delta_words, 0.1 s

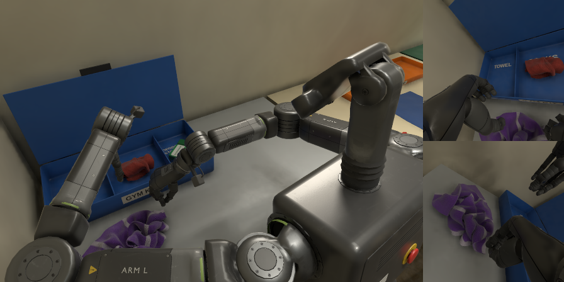R -165 706 570, -10 99 -2, -98 -10 -18, 0, tips 12 41 122, 23 50 125, 3 53 126, -12 53 122, -28 55 110. L -296 576 560, 8 100 -4, 89 -9 -45, 50, tips 15 -14 124, 21 -79 125, 4 -80 125, -12 -80 122, -28 -82 110. Base. Camera 777, -2 64 77, 100 3 0

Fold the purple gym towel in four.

R left 3 down 1 near 2 tipaway 0 open 44t501473502i502529502m499523501r500524501l499523501 L right 0 open 1t500500500r500500500l500501500 B500500500
